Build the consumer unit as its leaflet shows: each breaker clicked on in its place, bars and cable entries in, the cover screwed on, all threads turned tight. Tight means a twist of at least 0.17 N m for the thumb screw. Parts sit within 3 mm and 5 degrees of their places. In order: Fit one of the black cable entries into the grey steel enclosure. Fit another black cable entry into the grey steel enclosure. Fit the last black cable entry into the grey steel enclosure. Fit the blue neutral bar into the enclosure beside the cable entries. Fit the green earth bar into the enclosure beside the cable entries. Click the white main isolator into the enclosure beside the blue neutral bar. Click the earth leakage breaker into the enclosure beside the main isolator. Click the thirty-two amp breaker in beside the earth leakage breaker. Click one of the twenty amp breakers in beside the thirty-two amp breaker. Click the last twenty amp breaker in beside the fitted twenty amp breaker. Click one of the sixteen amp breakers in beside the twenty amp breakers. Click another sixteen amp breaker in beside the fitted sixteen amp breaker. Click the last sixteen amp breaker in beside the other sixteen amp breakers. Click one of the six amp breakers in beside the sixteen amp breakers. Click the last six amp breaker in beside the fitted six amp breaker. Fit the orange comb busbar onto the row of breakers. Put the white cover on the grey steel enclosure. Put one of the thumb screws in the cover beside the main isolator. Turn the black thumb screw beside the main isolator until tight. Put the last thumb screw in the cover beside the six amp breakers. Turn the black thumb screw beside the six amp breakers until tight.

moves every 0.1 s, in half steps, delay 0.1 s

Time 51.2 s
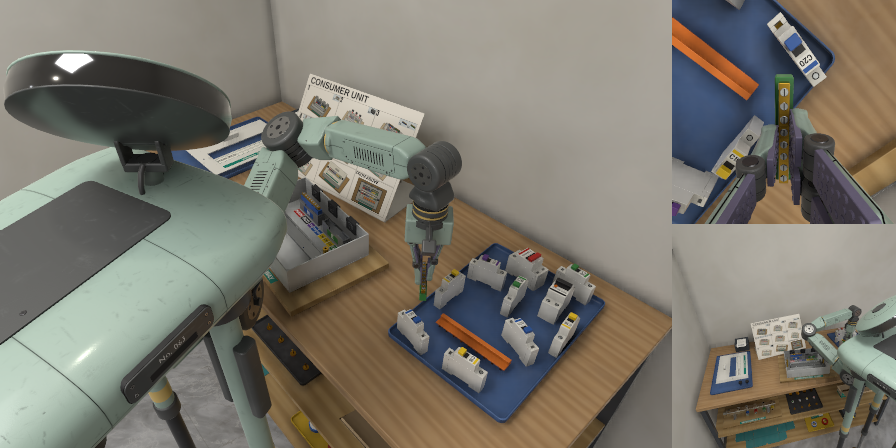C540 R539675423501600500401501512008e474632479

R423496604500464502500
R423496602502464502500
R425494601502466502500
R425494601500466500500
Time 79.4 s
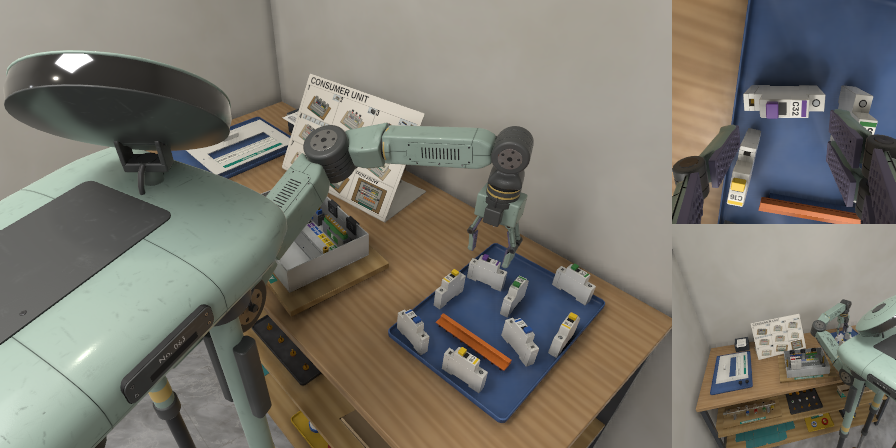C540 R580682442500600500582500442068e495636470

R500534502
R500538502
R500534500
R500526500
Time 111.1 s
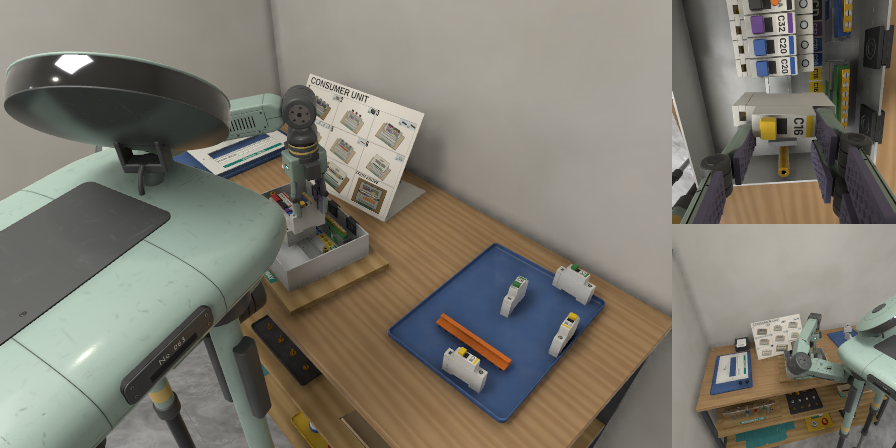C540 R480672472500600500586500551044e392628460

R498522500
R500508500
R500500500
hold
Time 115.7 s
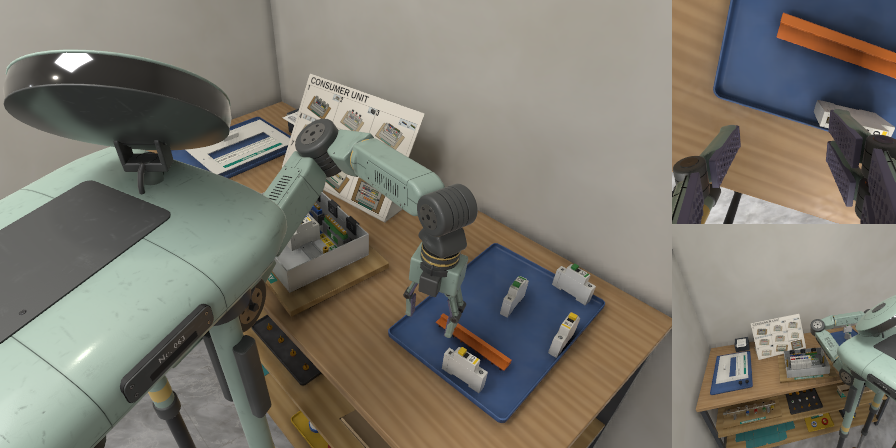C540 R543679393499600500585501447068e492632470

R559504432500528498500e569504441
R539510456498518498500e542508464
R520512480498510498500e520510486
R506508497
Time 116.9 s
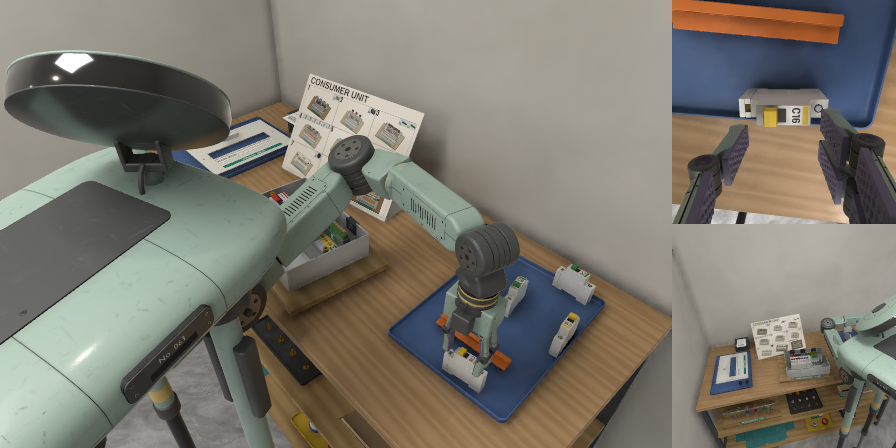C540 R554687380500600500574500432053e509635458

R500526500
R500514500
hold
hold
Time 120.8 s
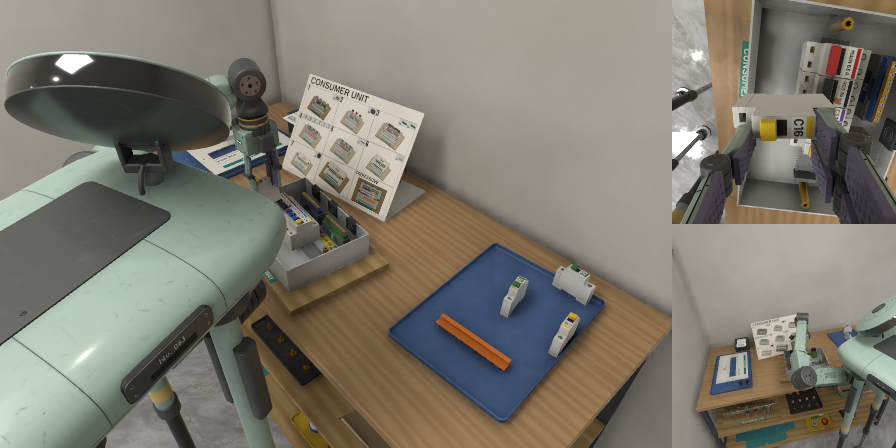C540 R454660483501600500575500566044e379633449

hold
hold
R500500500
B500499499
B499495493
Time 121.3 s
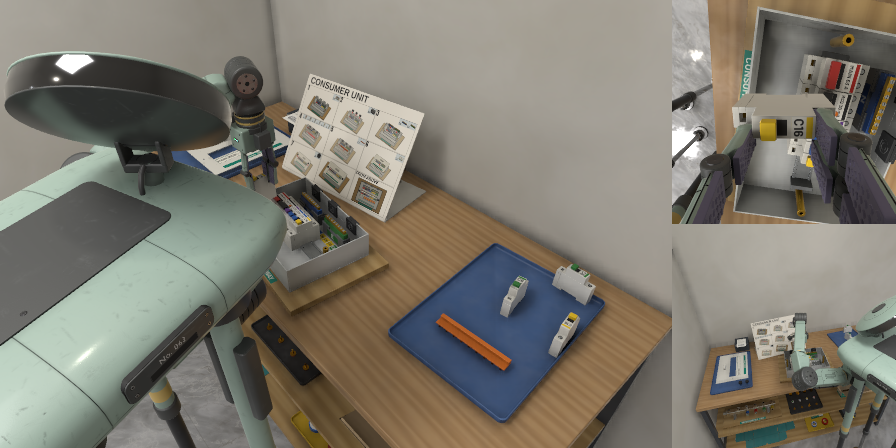C540 R453659484500600500574500568044e378633448

B498486482
B496476470
B494470462
B494469460
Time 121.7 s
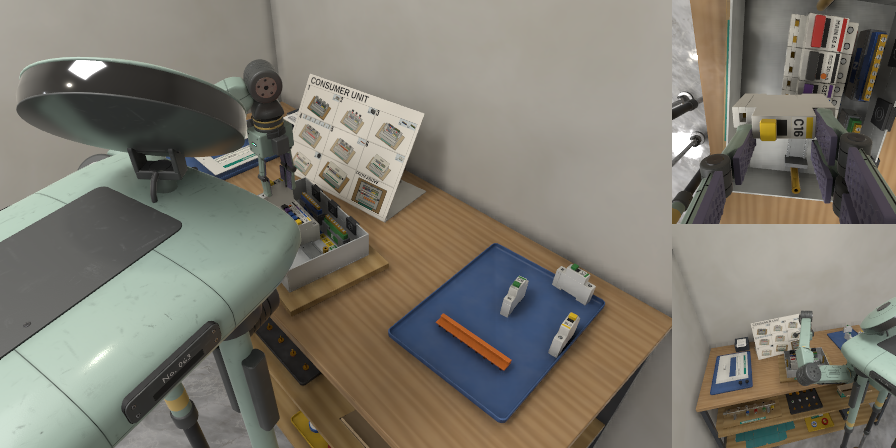C540 R467660477500600500578500563044e387633446

B495471463
B496476469
B497485482
hold
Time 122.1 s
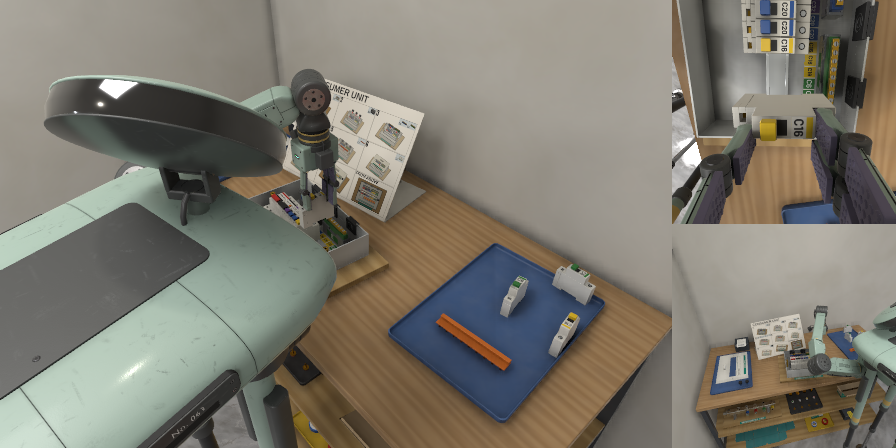C540 R489659463500600500584500554044e407633440

hold
hold
hold
hold
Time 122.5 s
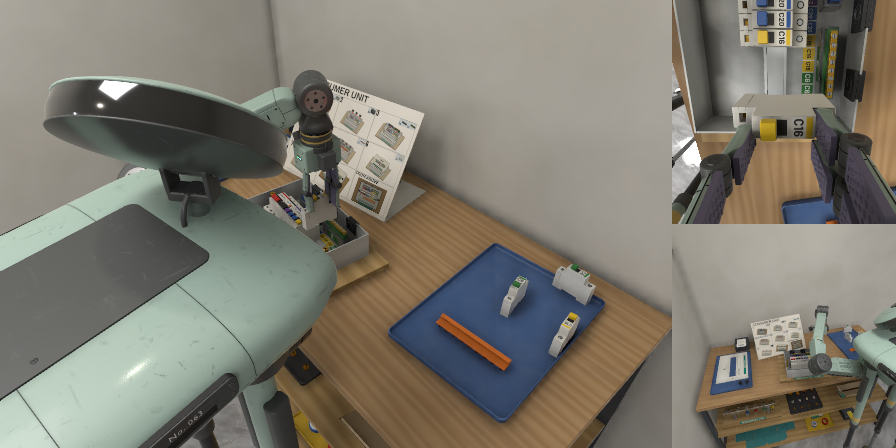C540 R489659463500600500584500554044e409633439

hold
R493516505e489496487
R482534514e479494474
R469560525e470518477
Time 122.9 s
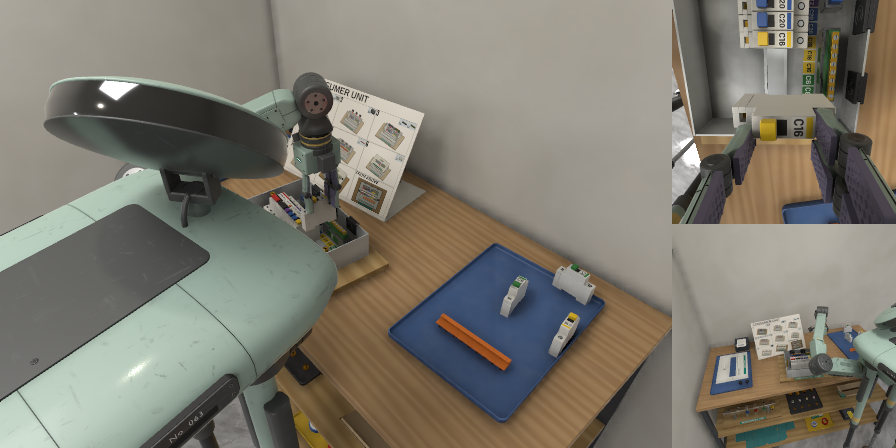C540 R488662463500600500584500554044e408633438

R463576530
R471568525
R484546514e483514488
R491522505e491496487
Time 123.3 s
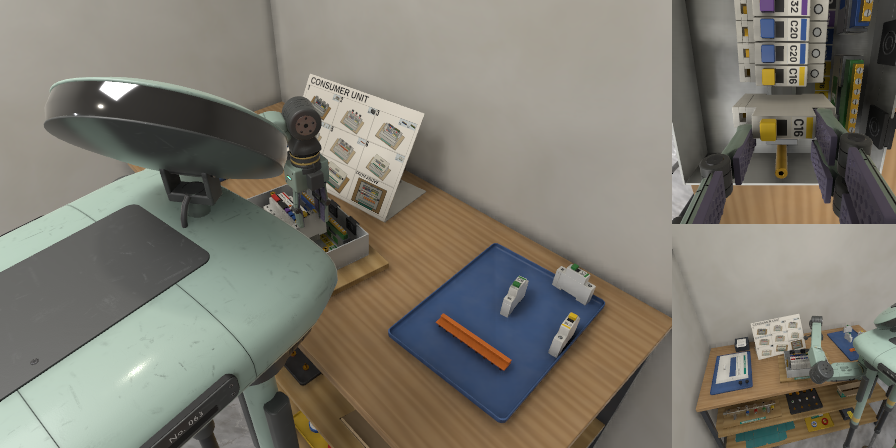C540 R482676469500600500584500554044e402640435

hold
hold
hold
hold
R500512502
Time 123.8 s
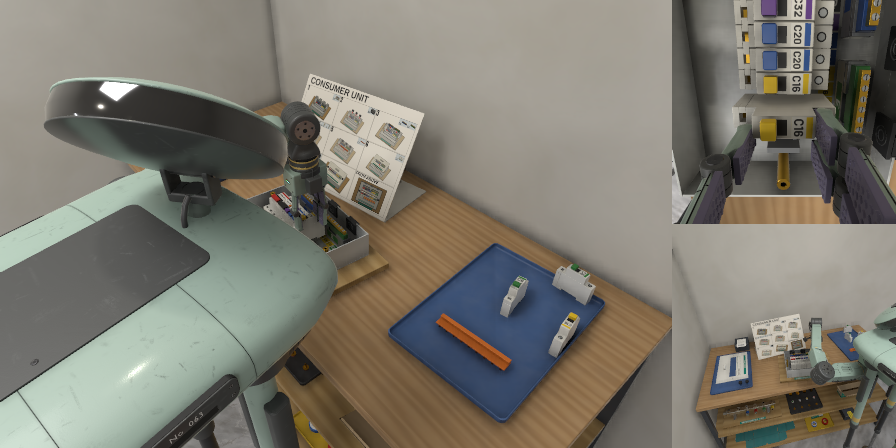C540 R481678469500600500584500554044e401639433

R498524504
R495528506
R495524506
R498522504
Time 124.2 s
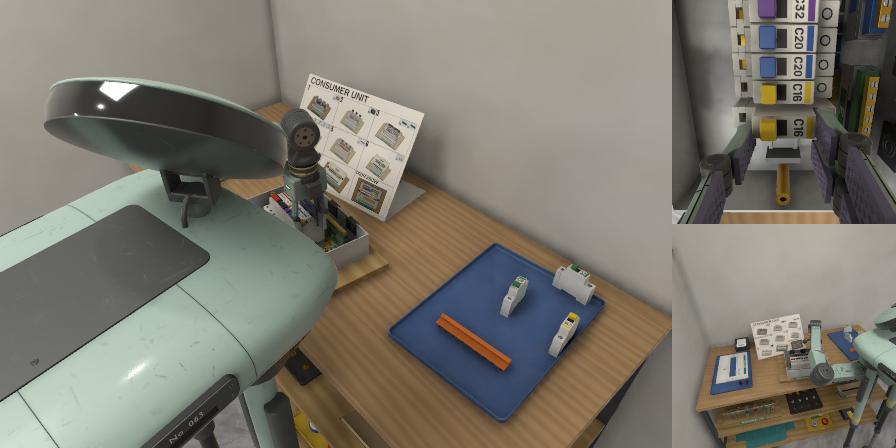C540 R481683470500600500584500554044e400641433

R500520500
R500522500
R500528500
R500530500
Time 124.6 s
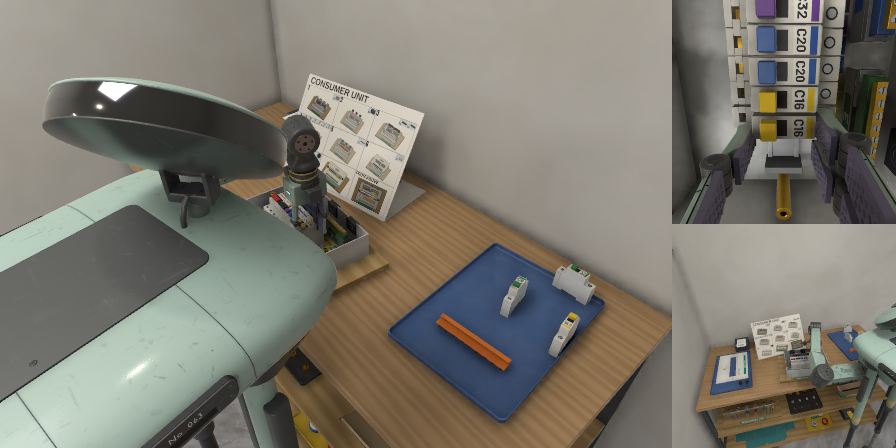C540 R480686470500600501584500554044e400643434

R500526500
R500514500
R500502500
R502500498
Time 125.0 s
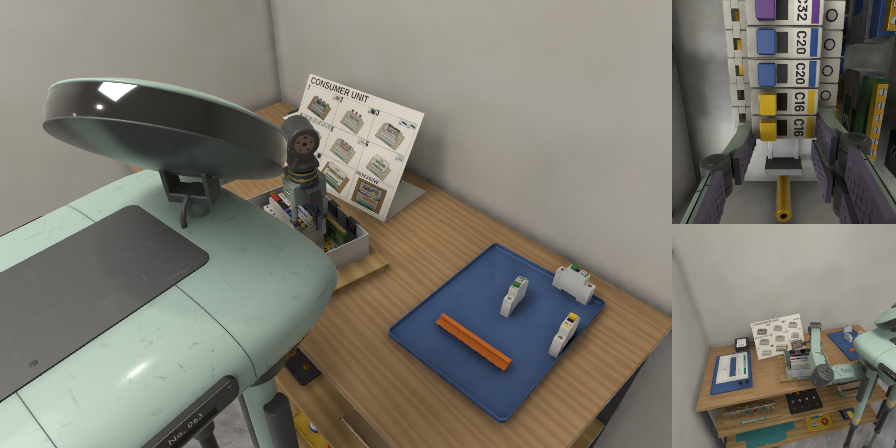C540 R480686471500600501584499554044e400643433

R502498498
hold
hold
R500500500498500500511
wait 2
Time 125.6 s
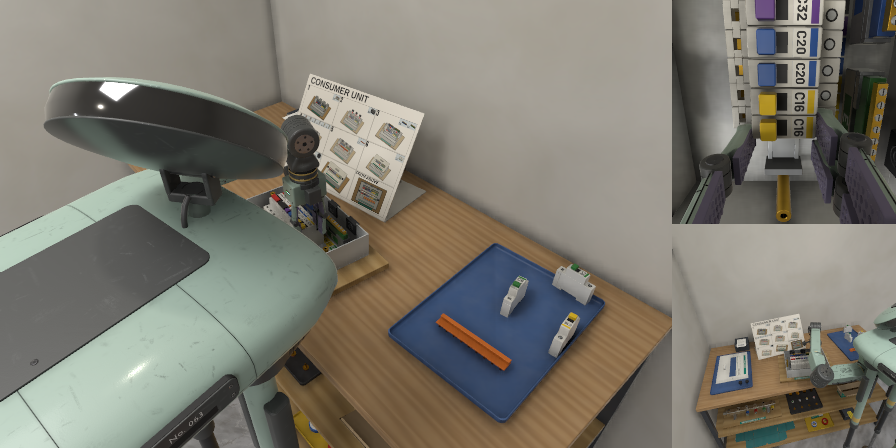C540 R480686471500600501584499554046e400643433

hold
R502490498
R504474498
R521464490500512500513
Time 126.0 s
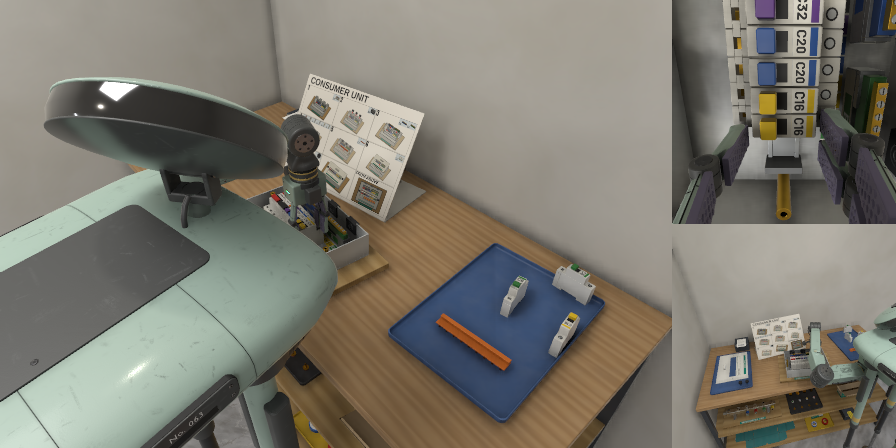C540 R480685470500600500584500554055e400642433

R551462473500534500500
R579472458500552500500
R598488448500564500500
R604500445500568500500e577502572
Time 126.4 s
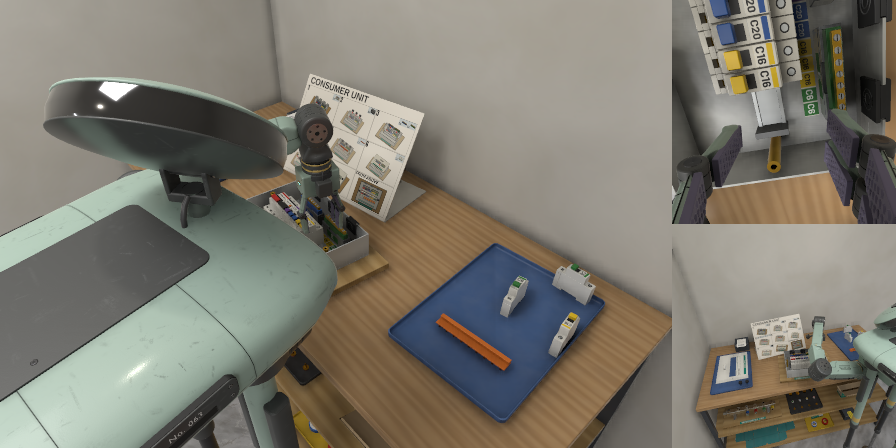C540 R491677465500600500594500533068e407638439

R609502443500570500500
R607504443500570500500
R604502445500570500500
R606502445500570498500
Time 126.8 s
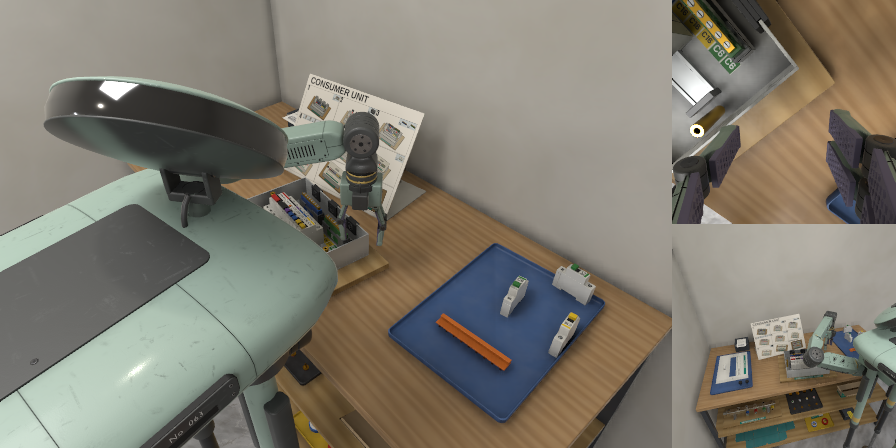C540 R514678453500600501598501481068e426637455

R606502445498568498500
R606502445498568498500
R604502445500568498500
R604502445500570498500e629512518
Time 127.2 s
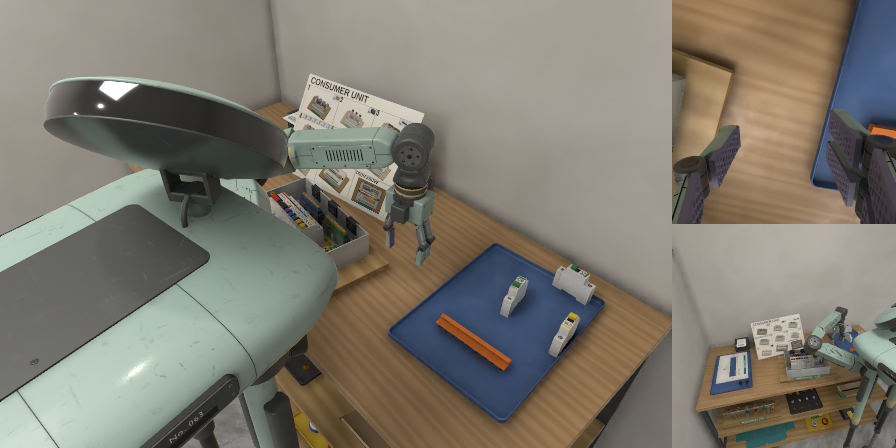C540 R537678440500600500575500434068e452637464

R608502445500570498500
R606504447500568498500
R606502445500570498500
R606502447500568498500
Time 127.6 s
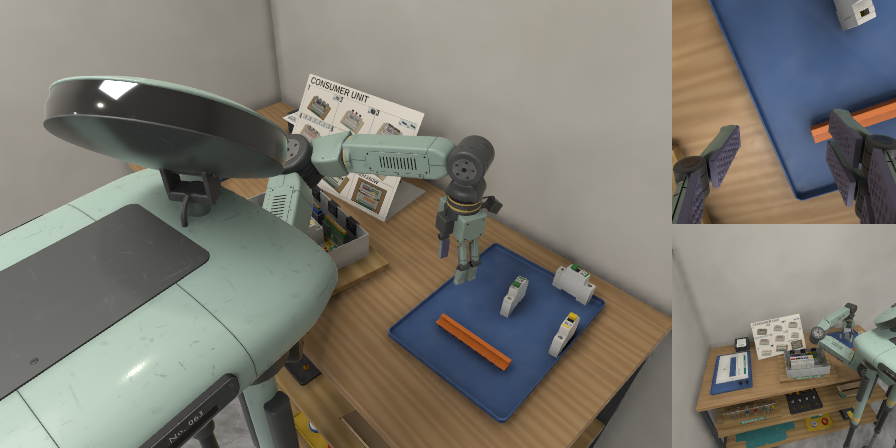C540 R561678428500600500531500405068e481638466

R608502445500570498500
R606502445500570498500
R608502445500570498500
R606502447500568498500
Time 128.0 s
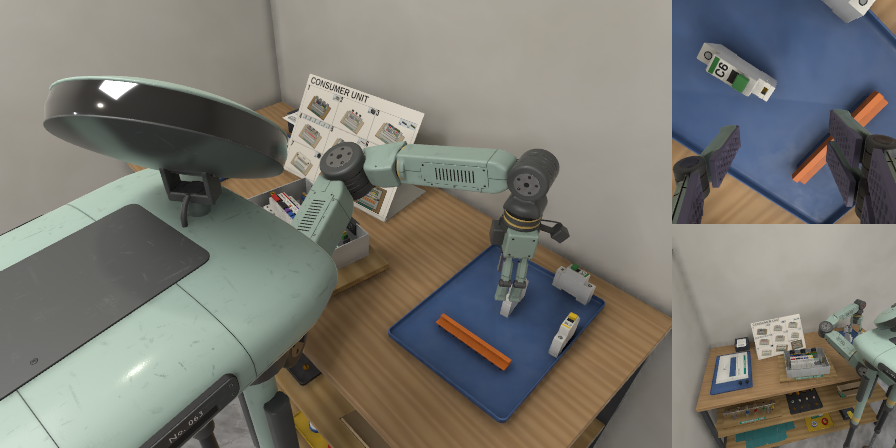C540 R584679416500600500479500402068e507640458

R600502450500564498500
R581506460500552498500
R551514477500532498500
R525514493500516498500
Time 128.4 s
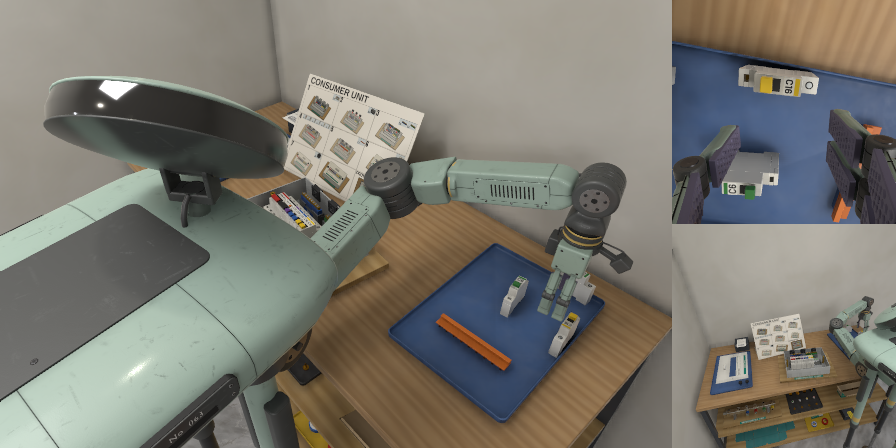C540 R604679404499600500437499422068e527642445

R510508501
R502502502500500498500
hold
hold
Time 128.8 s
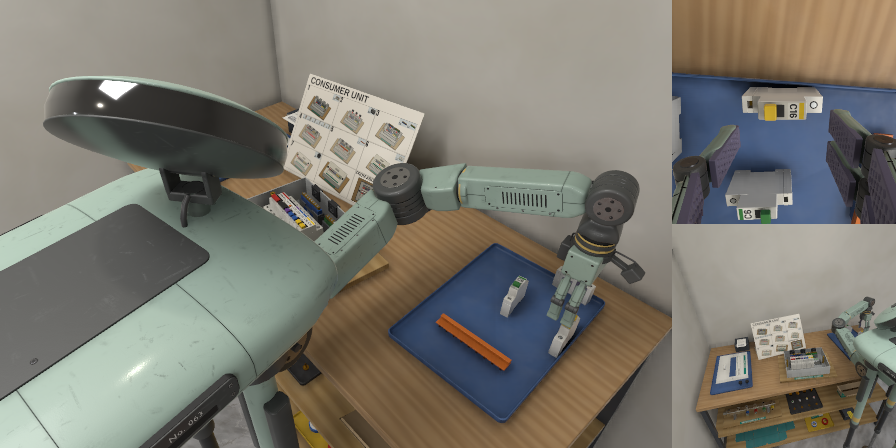C540 R608681403500600500431500427068e530643443

hold
hold
R500500502
hold
R500500502
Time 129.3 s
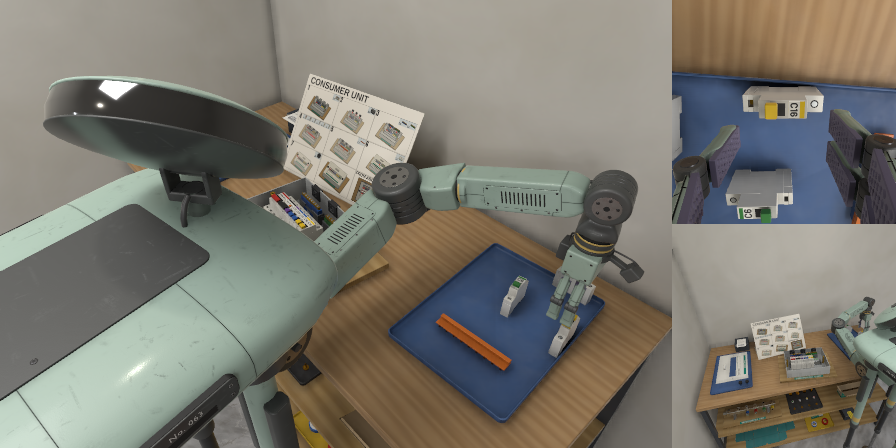C540 R608681403500600500431500427068e530643443

hold
hold
R500512500500500500485
R500524500e495504506
R500536500e491498507
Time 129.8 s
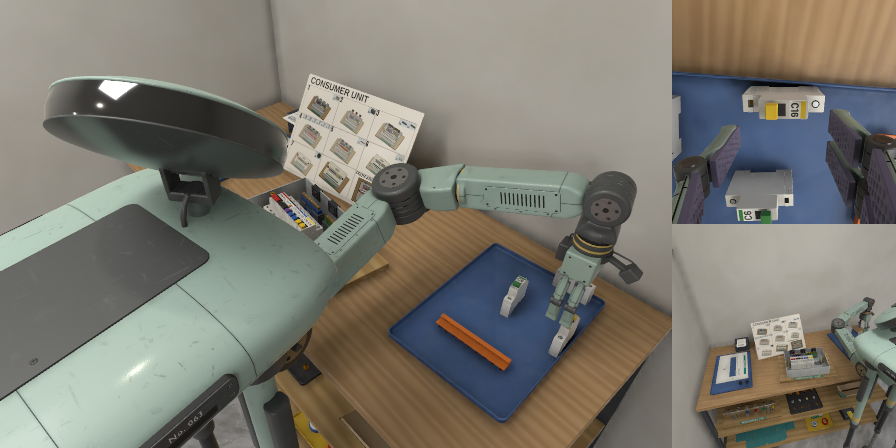C540 R608683404500600500431500427065e530644443

R500538500e491500507
R500534500e497510506
R500526500
R500514500
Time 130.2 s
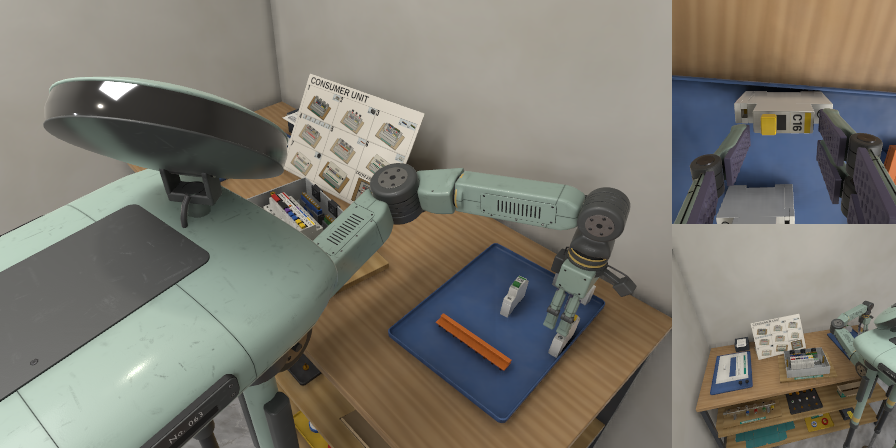C540 R608690404500600500431500427053e529645445

hold
hold
R500500500500500500489
R500502500
hold
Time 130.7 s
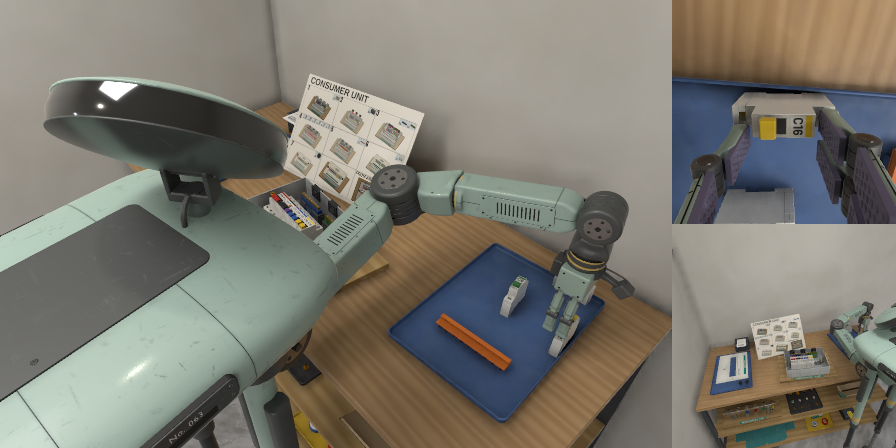C540 R608692404500600500431500427051e529645445

hold
hold
hold
R500484500500500500490
R500462500500500500490
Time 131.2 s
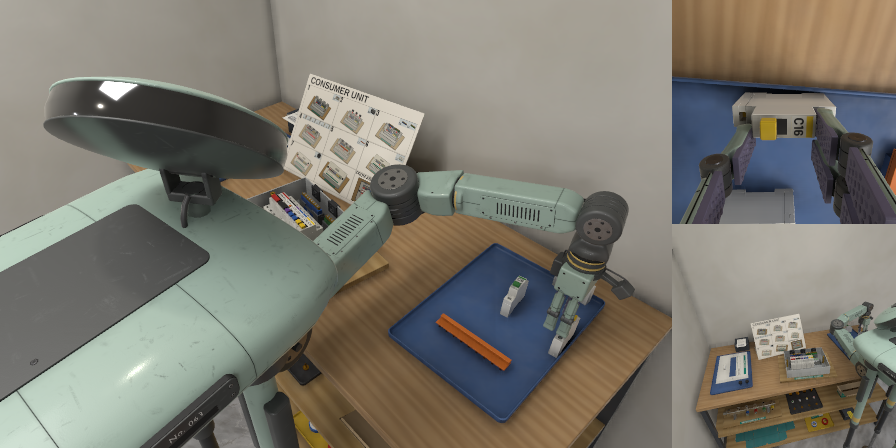C540 R608692404500600500431500427044e529646445

R498430502500500500490
R491406505500498500500
R462414518500476500500
R430436535500452500500
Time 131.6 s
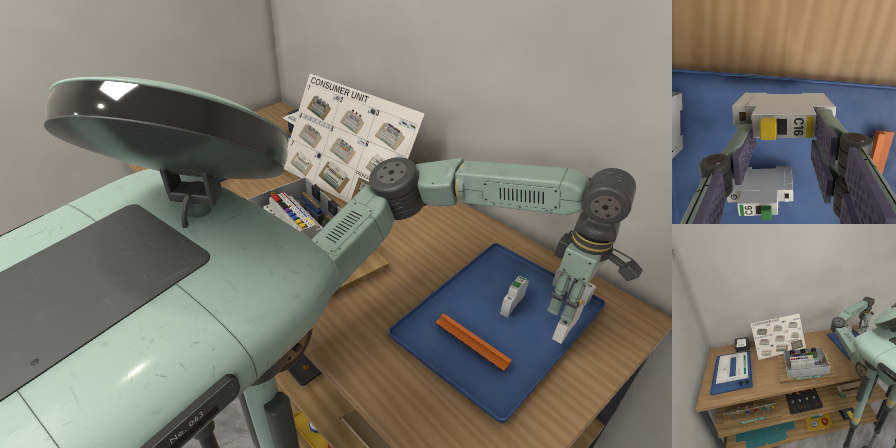C540 R607678404500600500432500427044e528639443

R406464548500436500500
R396486553500430502500
R392496553500428502500
R390498555498426502500
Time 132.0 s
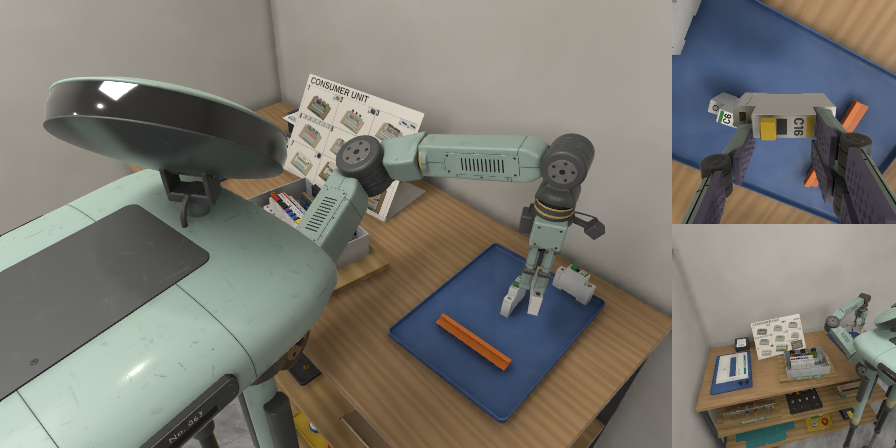C540 R588669413501600500469501405044e510632453

R390498553498426502500
R390498555500424502500
R392496555500426502500e376486515
R392496555498426502500e373490505
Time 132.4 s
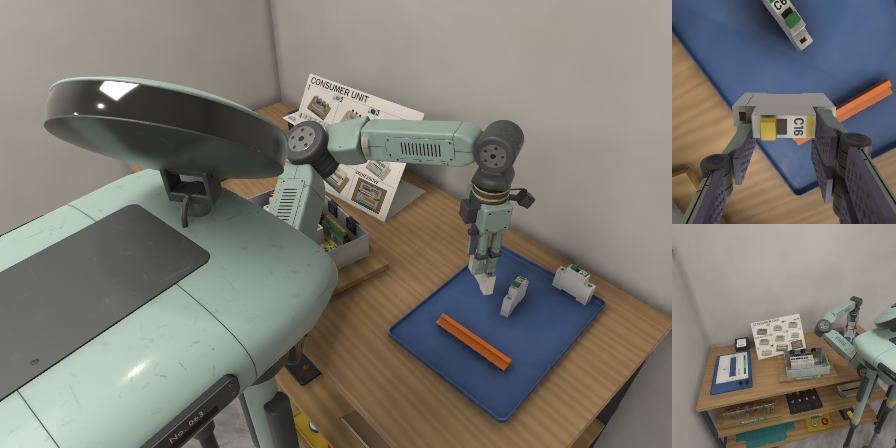C540 R564668425501600500524500403044e483627460

R388498555498424502500e371502500
R388498555500426502500e381524502
R390498555500426502500e380520489
R389498557500424502500e376506471
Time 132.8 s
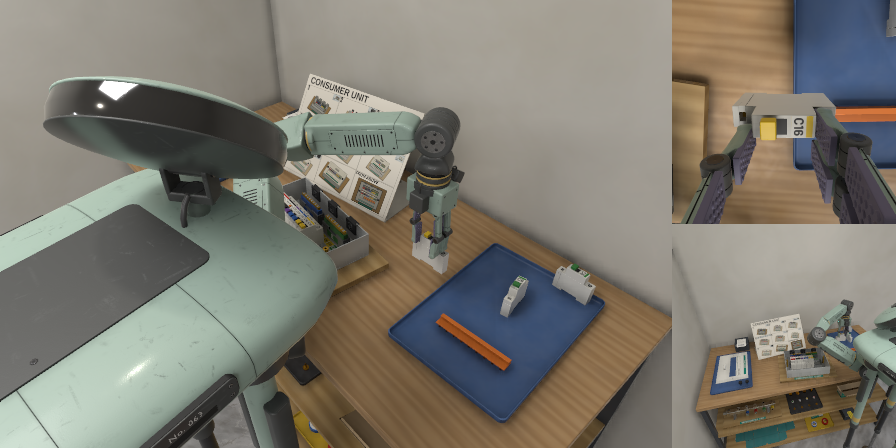C540 R541667437501600500571499430044e456628461

R388496555500424502500
R392496553500428502500
R392496555500428502500
R392496555500426500500
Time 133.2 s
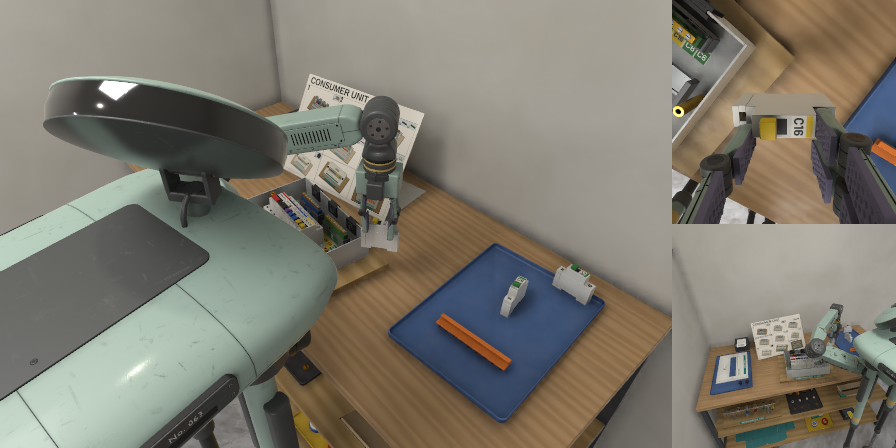C540 R517666449501600500598499479044e430629452

R392498555500424500500e412518440
R392506553500426502500e422524443
R409530545500438502500e435524449
R430554535500454502500
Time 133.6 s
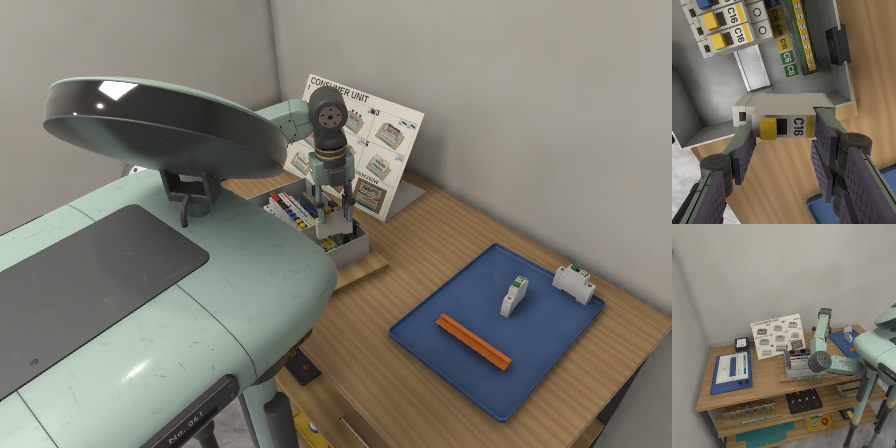C540 R494666460501600500594499534044e409632439

R462556520500474502500
R487542509
R498520502502500500500
R500506500
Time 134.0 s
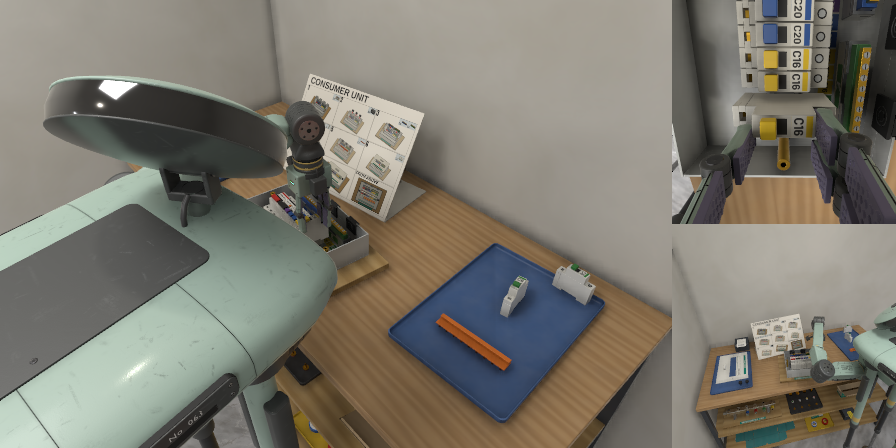C540 R484677465500600499584500554044e402637434

hold
hold
R500512502
R498524504
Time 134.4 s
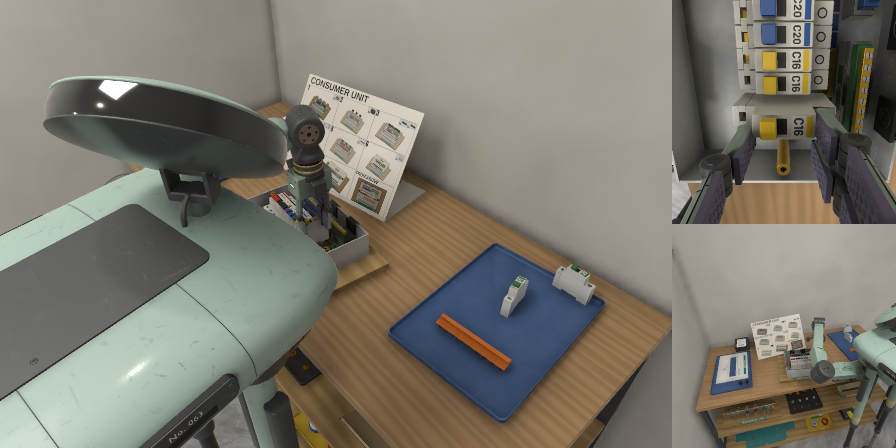C540 R484678465500600500584500554044e402638433

R495528506
R495524506
R498520502
R500520502
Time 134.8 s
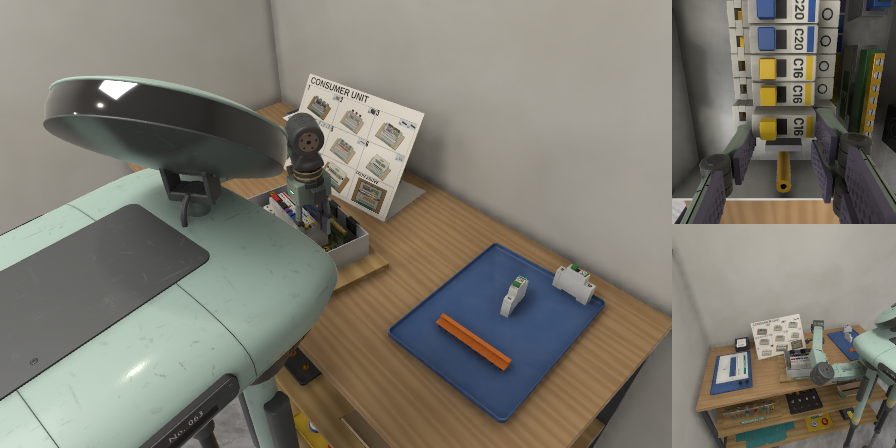C540 R483683466500600500584500554044e401640434

R500524502
R500526500
R502528500
R502526500
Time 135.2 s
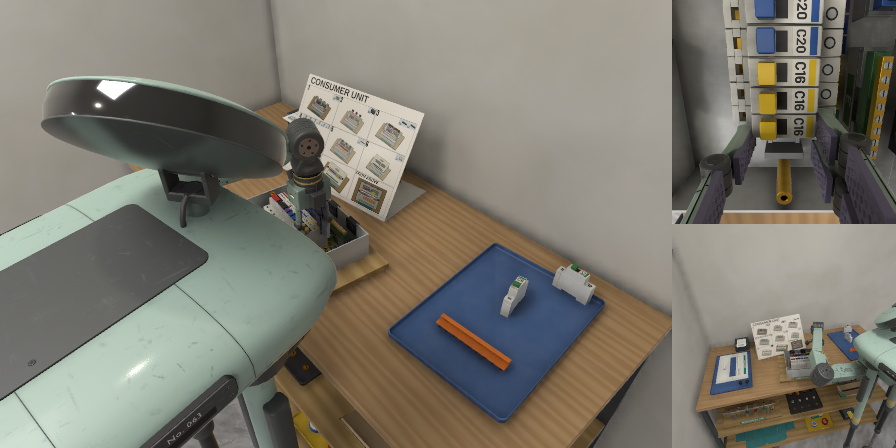C540 R483686467500600501584500554044e400641434

R500514500
R500502500498498500500
R500498500
hold
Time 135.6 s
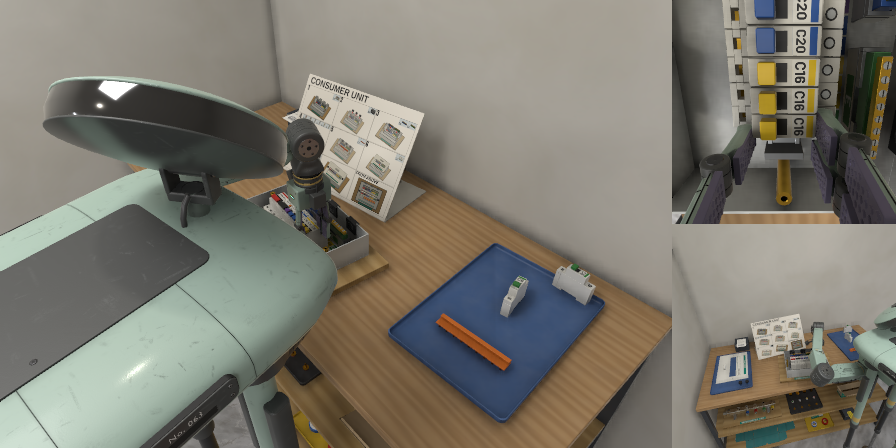C540 R483686467500600501584500554044e400641433

hold
R502498500498498500511
hold
hold
hold
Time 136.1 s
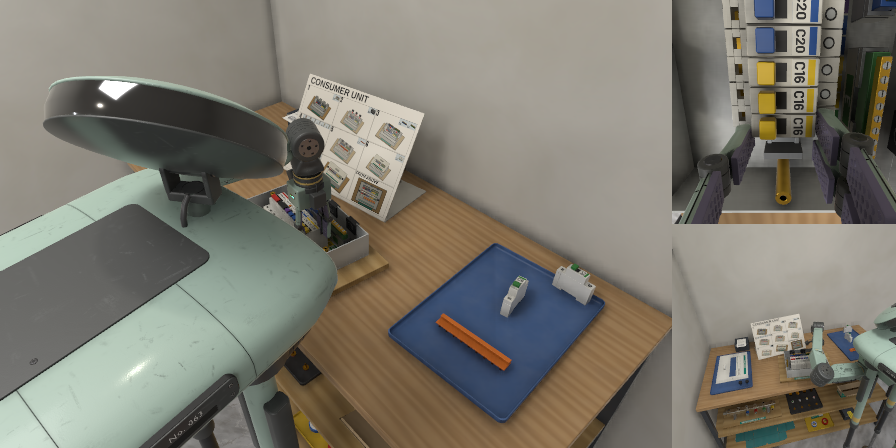C540 R483686467500600501584500554049e400641433

R498502500500500500500
hold
R500492498
R504474498
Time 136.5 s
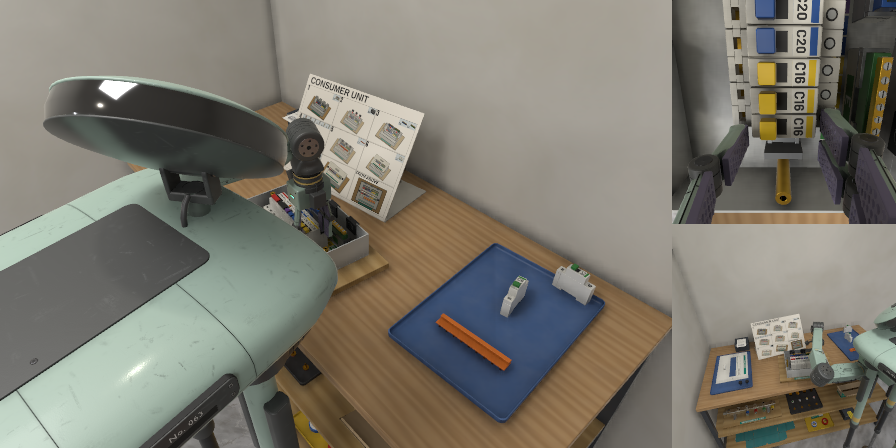C540 R483686467500600501584500554055e400641433

R523464492500514500513
R556462480500542500500
R588474469500564500500e563496567
R604488463500576500500
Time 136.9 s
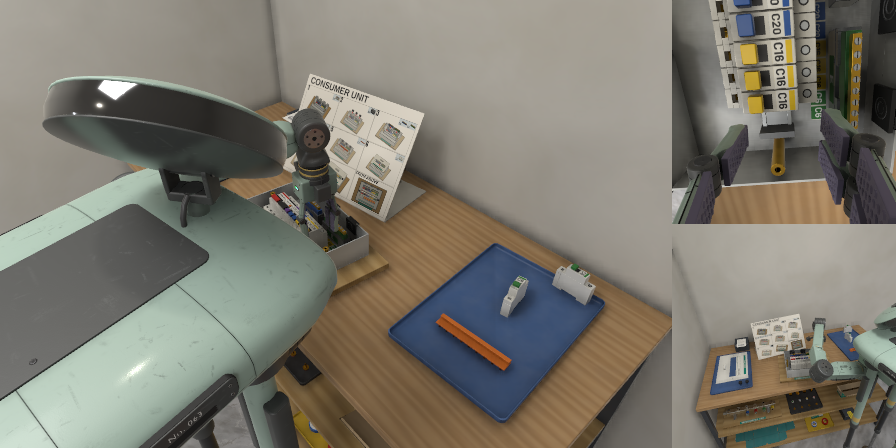C540 R489679464500600501591500542058e405638437

R613500458500584500500
R615502458500586500500
R617502458500586500500
R615502458500584498500
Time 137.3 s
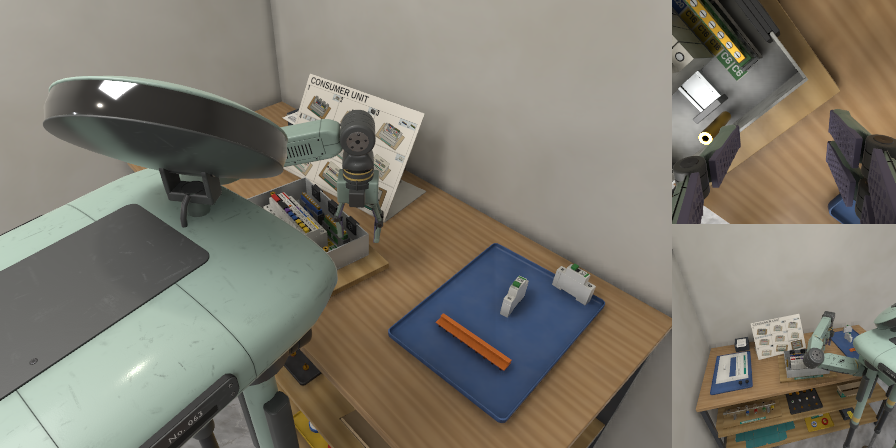C540 R513678456500600501598500481068e425638454

R615504458500584498500
R613502460500582498500e628520542
R615502460500584500500e634518530
R615504458498584500500e626498511
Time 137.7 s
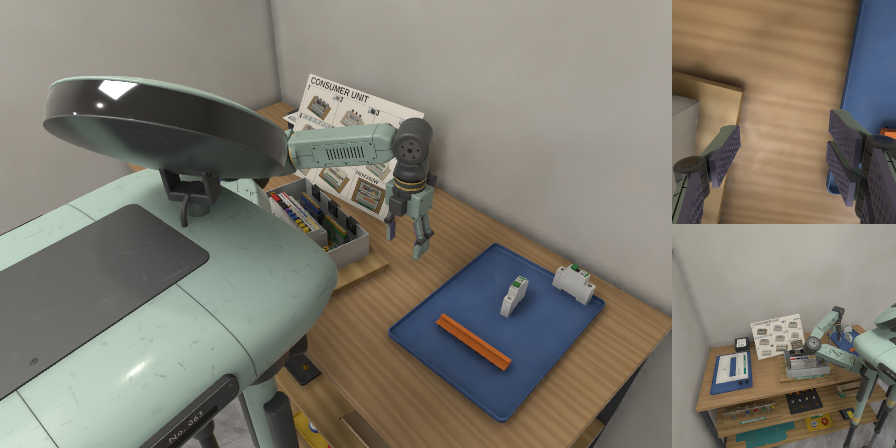C540 R538678446500600501568500426068e453640465

R615502458500584498500e617482496
R613502460500582496500e616494490
R615502460500584498500
R617504460500584498500
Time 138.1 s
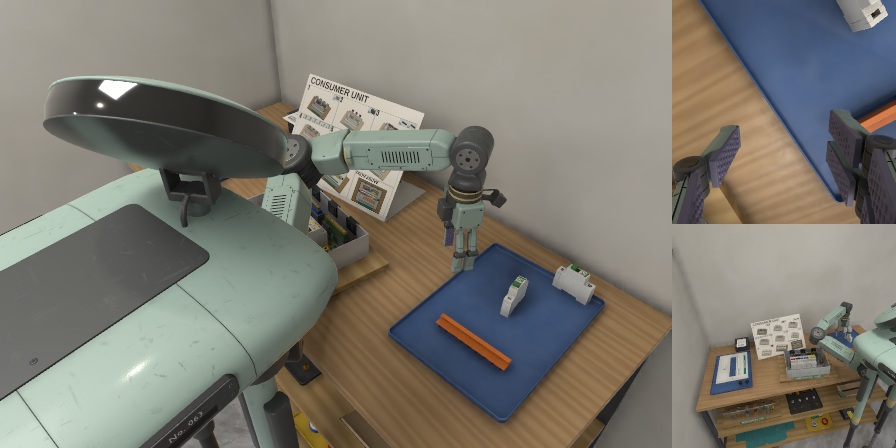C540 R563678437500600500510500401068e480639466

R615502460500582498500
R609502461500580498500
R588506469500566498500
R556514484500540498500
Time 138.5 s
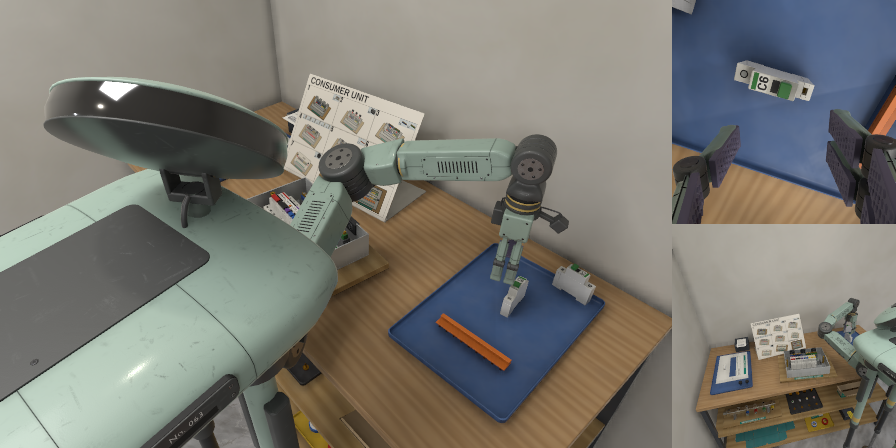C540 R587679428499600500450499413068e506642459

R526514497500518496500
hold
hold
hold
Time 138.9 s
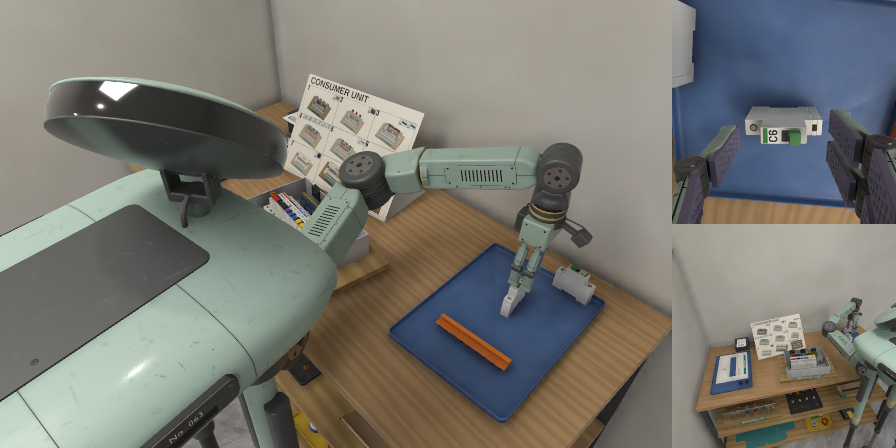C540 R595681425500600500434500425068e514644456

R500500500
R500506500500500500485
R500518500e496498502
R500530502e492494503
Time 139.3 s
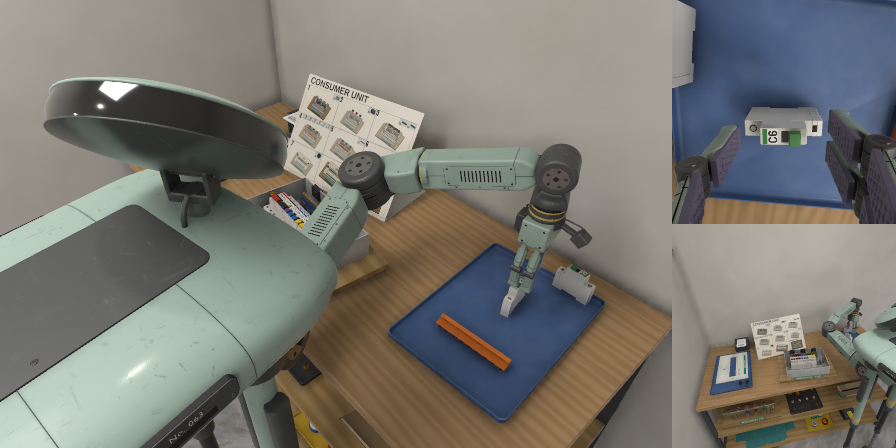C540 R595682425500600500434500425064e513644456

R500536502e489496505
R498536500
R500532500
R500522500
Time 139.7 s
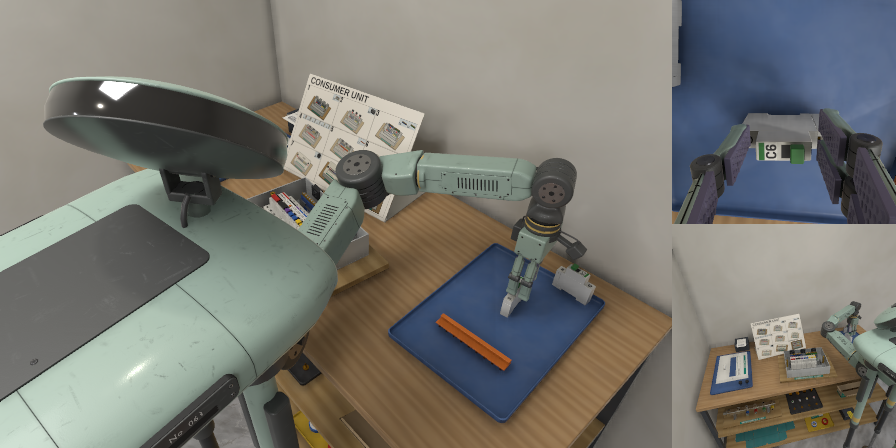C540 R595690425500600500434500425053e512644457

hold
hold
R500500500500500500489
hold
hold
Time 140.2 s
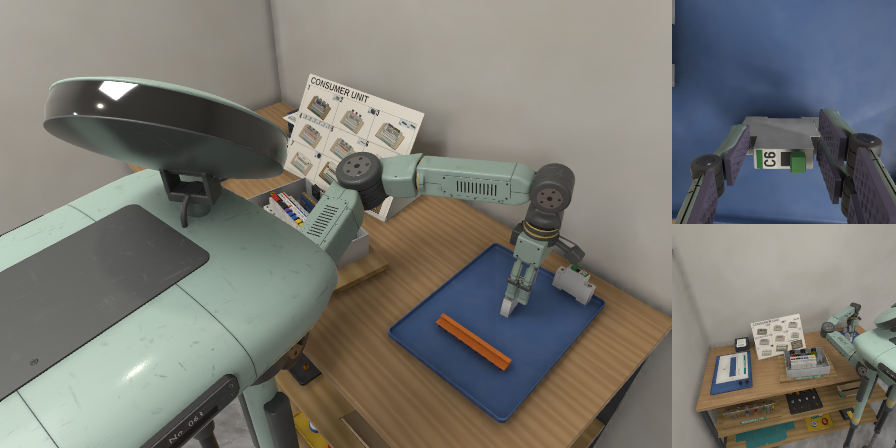C540 R595692425500600500434500425053e512645457

hold
hold
hold
R500484500500500500490
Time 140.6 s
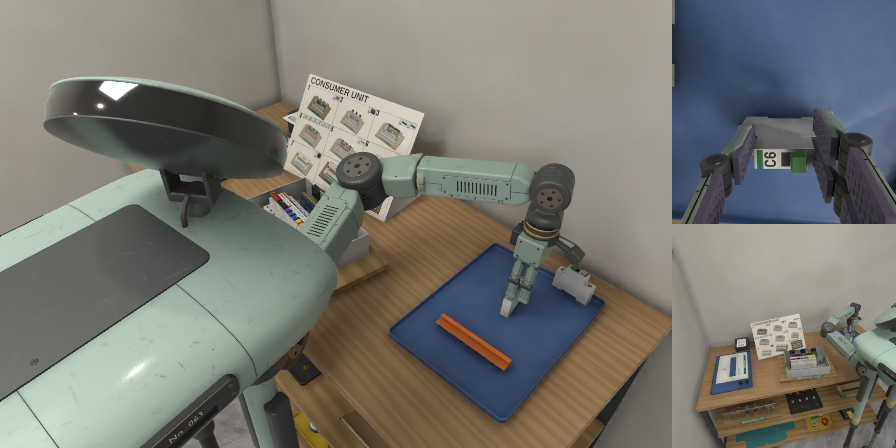C540 R595692425500600500434500425044e512645457

R498462500500500500490
R488430503500500500490
R473408509500502500500
R442416520500504500500
